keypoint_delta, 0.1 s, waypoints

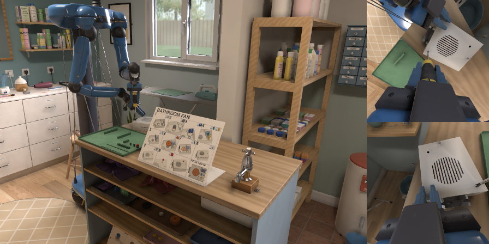R -283 565 1964, 72 66 -23, -31 0 -95, 14. L -319 438 1846, 0 100 0, 100 0 -1, 33. Base. Camera 639, 1 30 95, 100 -2 0

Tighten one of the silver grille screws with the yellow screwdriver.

R500503499500501500500501500 L499504500464500488538500511 B500500501
